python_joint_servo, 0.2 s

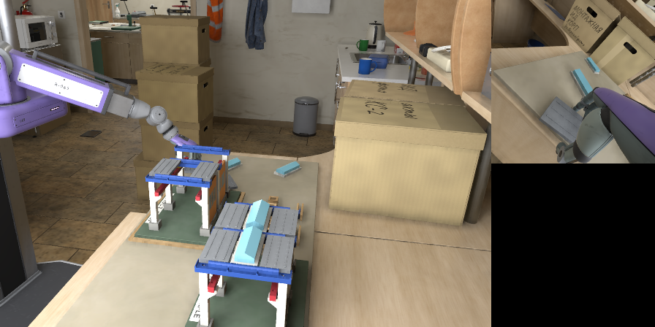R joints -37 66 58 -27 -32 42, 552 339 25, 3 1 -100, 97 24 3, 38, tips 15 10 122, 15 90 122, 6 36 86, -9 31 78, -18 32 70. Torso joints 695. Base. Camera 1198 -1077 673, -26 89 -38, 96 29 2
arm.servo_j([-0.643, 1.145, 0.058, -0.469, -0.560, 0.726])
arm.gripper.move(0.038)
arm.move_thumb(0.015, 0.010, 0.122)
arm.move_index(0.015, 0.090, 0.122)
arm.move_middle(0.006, 0.036, 0.086)
arm.move_ring(-0.009, 0.031, 0.078)
arm.move_little(-0.018, 0.032, 0.070)
torso.move(0.695)
base.move(0.000, 0.000, 0.000)

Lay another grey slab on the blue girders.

arm.gripper.move(0.036)
arm.move_thumb(0.015, 0.012, 0.122)
arm.move_ring(-0.009, 0.031, 0.077)
arm.move_little(-0.018, 0.033, 0.070)
